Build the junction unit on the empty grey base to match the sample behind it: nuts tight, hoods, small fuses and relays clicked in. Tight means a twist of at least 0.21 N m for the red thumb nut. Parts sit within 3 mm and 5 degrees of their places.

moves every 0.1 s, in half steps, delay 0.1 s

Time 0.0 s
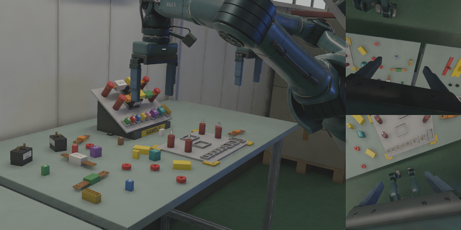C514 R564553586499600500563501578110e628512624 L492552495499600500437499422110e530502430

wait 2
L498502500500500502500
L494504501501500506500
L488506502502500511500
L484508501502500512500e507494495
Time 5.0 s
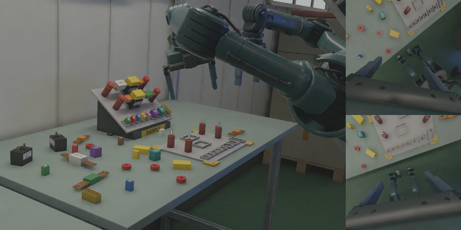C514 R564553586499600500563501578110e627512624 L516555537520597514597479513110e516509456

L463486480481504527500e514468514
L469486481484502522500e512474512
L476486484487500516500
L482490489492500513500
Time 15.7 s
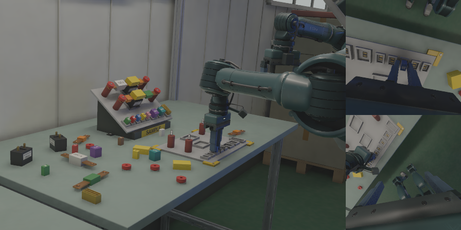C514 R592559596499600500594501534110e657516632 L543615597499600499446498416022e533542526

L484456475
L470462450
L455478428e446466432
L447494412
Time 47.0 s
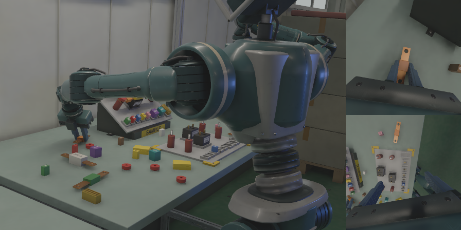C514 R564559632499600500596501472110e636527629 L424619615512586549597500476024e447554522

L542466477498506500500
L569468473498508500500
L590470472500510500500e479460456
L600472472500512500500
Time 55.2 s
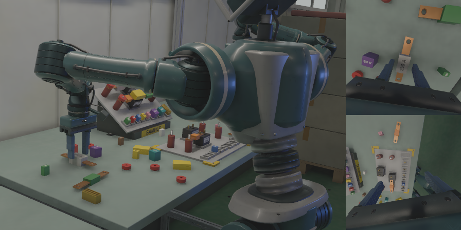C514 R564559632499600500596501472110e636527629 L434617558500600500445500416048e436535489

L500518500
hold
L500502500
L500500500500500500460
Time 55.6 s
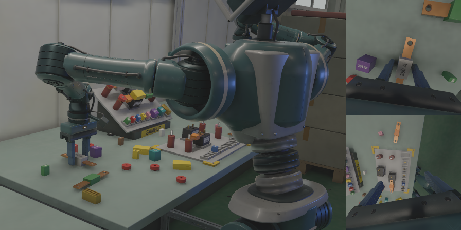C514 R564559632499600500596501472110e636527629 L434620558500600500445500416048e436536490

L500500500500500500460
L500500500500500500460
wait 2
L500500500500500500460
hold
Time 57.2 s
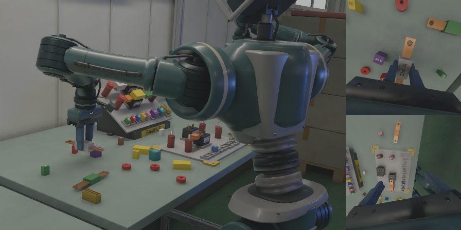C514 R564559632499600500596501472110e636527629 L440608562500600500457500410029e437531491

L587474563500446500500e518474576
L587480565500448498500e522480577
L586482567500450498500
L586484569500450500500
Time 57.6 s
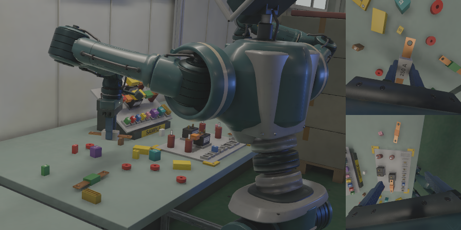C514 R564559632499600500596501472110e636527629 L460602577500600499498499400029e442525511

L588488571502452500500
L586490571502452500500
L584488570502452500500
L584488570500454500500
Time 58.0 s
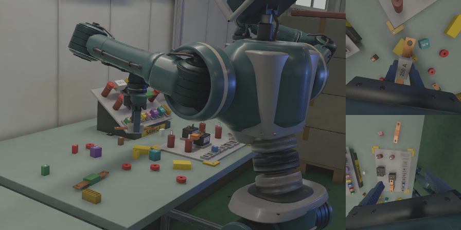C514 R564559632499600500596501472110e636527629 L476600590500600500530500404029e449524525

L586490571500454498500e566494578
L584490568502454500500
L584488570502452500500
L582488568502454500500
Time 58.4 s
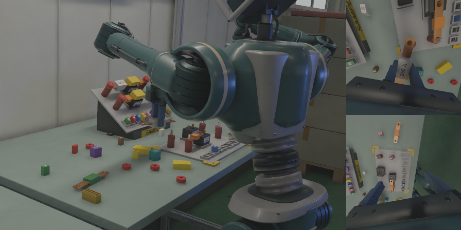C514 R564559632499600500596501472110e636527629 L494598605500600499560500420029e463523542

L577494563500458500500
L559512548500468500500
L541528533502478500500
L519532519502488500500
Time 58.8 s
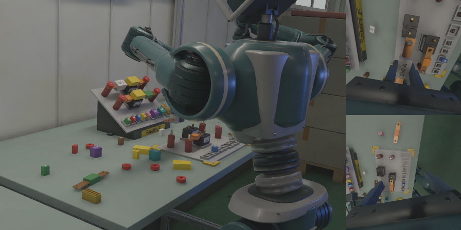C514 R564559632499600500596501472110e636527629 L511598620499600499583500444029e482528555

L505528507
L500518502
hold
hold
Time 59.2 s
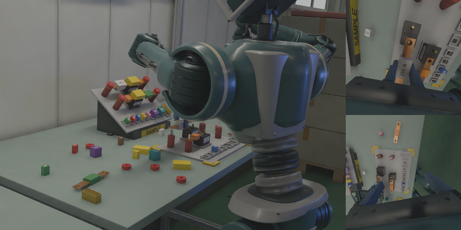C514 R564559632499600500596501472110e636527629 L513603621499600500585500447029e483531556

hold
L498500498
L498504498502498500500
L498508500
L500510500
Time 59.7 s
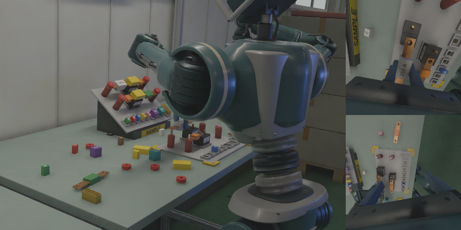C514 R564559632499600500596501472110e636527629 L513604621499600501585501447029e482531556

L500510500
L500510498
L500510498
L500510500
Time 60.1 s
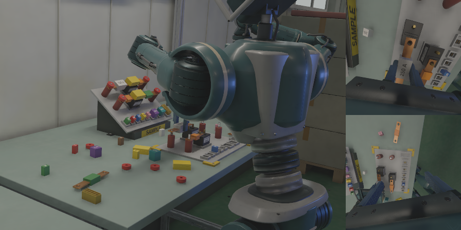C514 R564559632499600500596501472110e636527629 L512607621499600501585501447029e482532556

L500508500
L500508500
L500510500
L500510500
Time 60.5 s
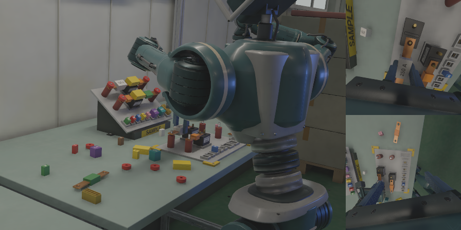C514 R564559632499600500596501472110e636527629 L512609621499600501585501447029e483533556

L500506500
hold
hold
L500502500500500500512
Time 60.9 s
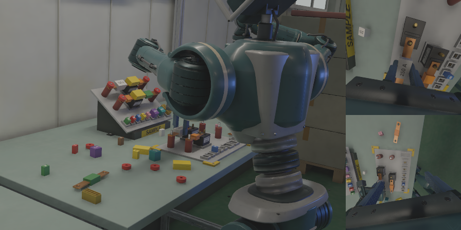C514 R564559632499600500596501472110e636527629 L512610621499600500585501447029e483534556

hold
hold
hold
L500494500
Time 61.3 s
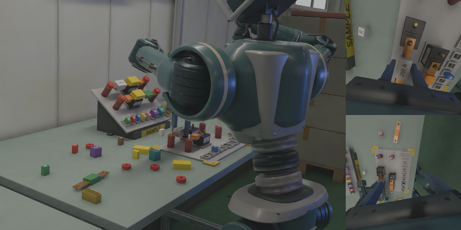C514 R564559632499600500596501472110e636527629 L512610621499600500585501447041e483534556

L500482500
L496460497500496500500
L489438492500490500500
L470434483500480500506
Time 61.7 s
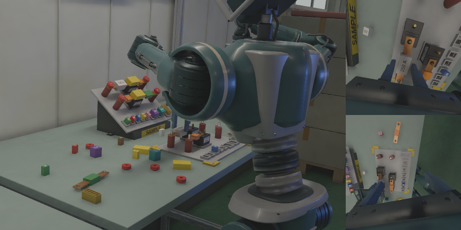C514 R564559632499600500596501472110e636527629 L512604621499600500586501449041e482532556

L450446472500466500500
L431470460500452500500
L415492450500440500500e435468449
L407508446500434500500e436474443
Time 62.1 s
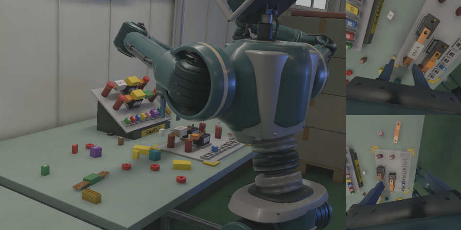C514 R564559632499600500596501472110e636527629 L500595614499600501597501475047e473523549

L406514444500432500500
L405516446498432500500
L405516452498432500500
L402518458500432500500
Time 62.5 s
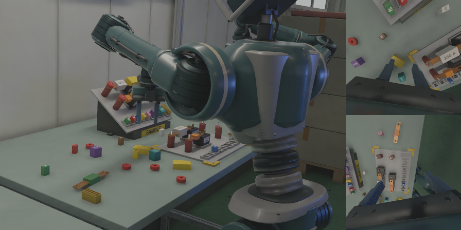C514 R564559632499600500596501472110e636527629 L477598601499600500595501532047e457518534

L400520467500434500500
L394522477500436500500
L392522488500436500500
L395522497500438500500
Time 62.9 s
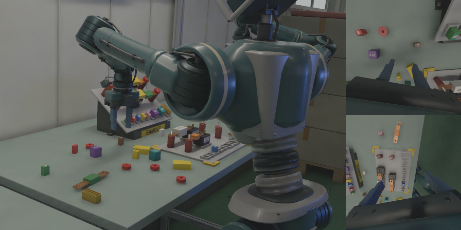C514 R564559632499600500596501472110e636527629 L455602595500600500569500573047e451521526

L396526501500442500500
L412532504500450500500
L437544502500464502500
L465548502500478502500
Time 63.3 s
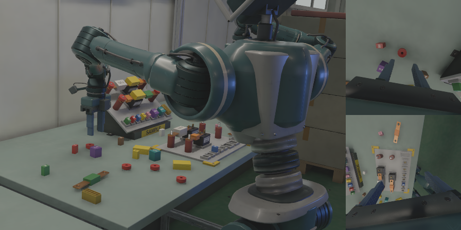C514 R564559632499600500596501472110e636527629 L437609596500600500538500593047e449529527

L486542502
L496526501
hold
L500502500500500500500
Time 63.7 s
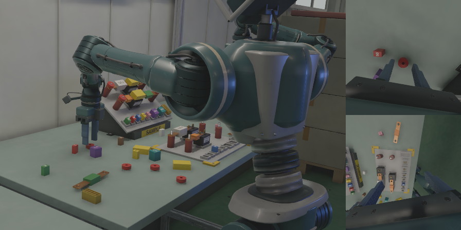C514 R564559632499600500596501472110e636527629 L435616596499600500534500594047e450533528

hold
L502500500
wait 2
L500508500500498500500
L500516500500496500500
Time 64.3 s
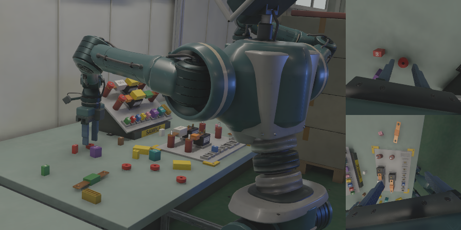C514 R564559632499600500596501472110e636527629 L435616596499600500534500594047e450533528

L502522498502494500500
L502520500
L500512498500498500500
L500504500
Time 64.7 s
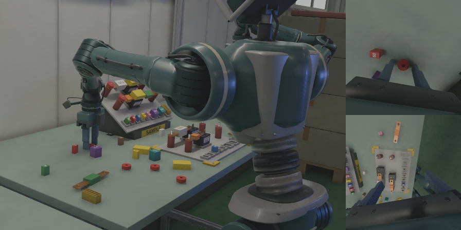C514 R564559632499600500596501472110e636527629 L435620596499600501531500595047e450535529

hold
L500500500500500500460
L500500500500500500460
L500500500500500500460
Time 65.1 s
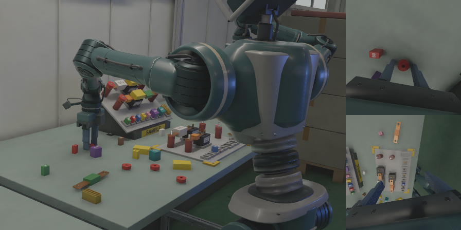C514 R564559632499600500596501472110e636527629 L435620596499600500530500595039e450535529

L500500500500500500465
hold
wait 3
L502488500
L508476501500498500500
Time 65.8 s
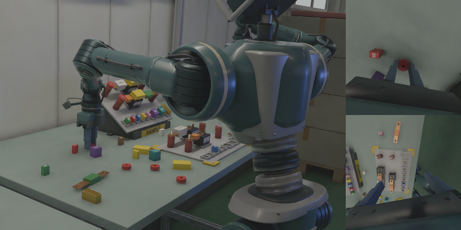C514 R564559632499600500596501472110e636527629 L435619596499600500530500595029e450535529

L530470503500492500500
L556470503500488500500
L581474503500482500500
L599476502500478498500
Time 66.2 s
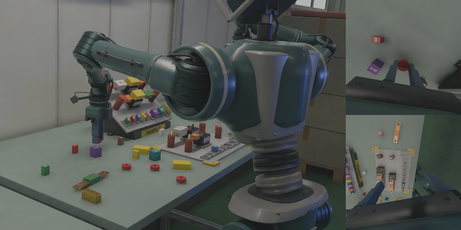C514 R564559632499600500596501472110e636527629 L444614596499600501524500597029e450530528

L609476502500478498500
L609476504500478500500
L611476504500476500500
L611476504498476498500
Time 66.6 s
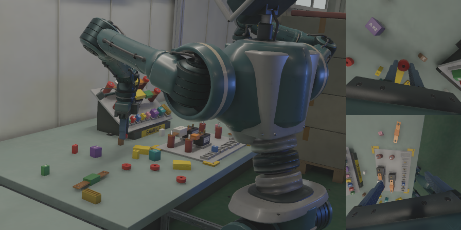C514 R564559632499600500596501472110e636527629 L467609597499600501507499600029e454522531

L609476504498476498500
L609478504500476498500e549462534
L609476504500476500500e553464535
L609476502500476500500e553472533
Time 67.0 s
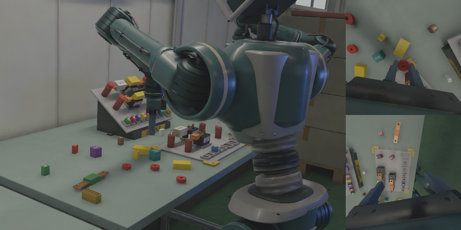C514 R564559632499600500596501472110e636526629 L493603598499600501487499599029e466512539

L609476504500478498500e557476534
L605480503500478498500
L588484504500480500500
L566492503500486500500
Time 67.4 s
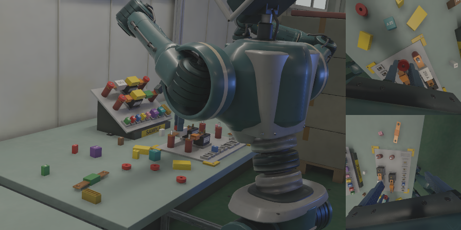C514 R564559632499600500596501472110e636526629 L513599599499600501473499596029e475508544

L538506502500492498500
L516516501
L504514501
hold
